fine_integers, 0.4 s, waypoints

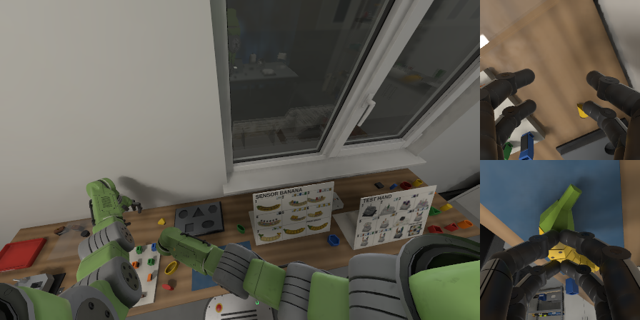R 288 118 69, -15 -45 -88, 95 -31 0, 0, tips 18 -7 147, 18 7 148, -18 7 148, -18 -7 148. L 527 520 118, 1 1 -100, 88 -47 0, 51, tips 18 34 147, 18 -34 147, -18 -34 147, -18 34 147. Base. Camera 113 -4 921, 68 -7 -73, -10 -100 0
28848,11763,6872,22596,16419,-5780,0,1822,-668,14719,1842,680,14754,-1842,687,14776,-1842,-655,14775,52657,52003,11787,-26839,-16195,-194,5145,1800,3393,14724,1842,-3352,14689,-1842,-3390,14674,-1842,3380,14698,0,0,0

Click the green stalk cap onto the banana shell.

28859,11815,5314,22596,16429,-5756,0,1810,-236,14535,1842,-27,14459,-1842,-87,14439,-1842,115,14440,52669,52015,11769,-26840,-16196,-190,5174,1796,3402,14722,1842,-3382,14694,-1842,-3359,14683,-1842,3413,14702,-2,12,0
